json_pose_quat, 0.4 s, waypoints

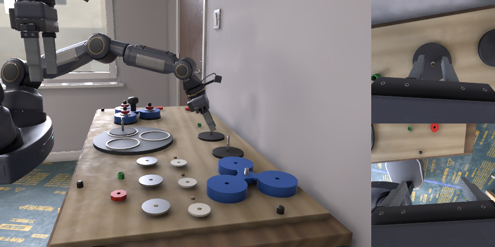R 294 -422 296, 0 0 -100, 0 -100 0, 110. L 740 -53 59, 42 -11 -90, -25 -97 0, 35. Base. Camera 448 -1061 358, 18 95 -27, 98 -19 0
{"right": {"position": [0.294, -0.422, 0.296], "rotation": [0.001, -1.000, 0.000, 0.001], "gripper": 0.110}, "left": {"position": [0.740, -0.053, 0.059], "rotation": [0.028, 0.967, -0.124, 0.222], "gripper": 0.035}, "base": [0.000, 0.000, 0.000]}

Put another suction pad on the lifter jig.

{"right": {"rotation": [0.001, -1.000, 0.000, 0.000]}, "left": {"position": [0.739, -0.053, 0.057], "rotation": [0.029, 0.967, -0.124, 0.222], "gripper": 0.000}}
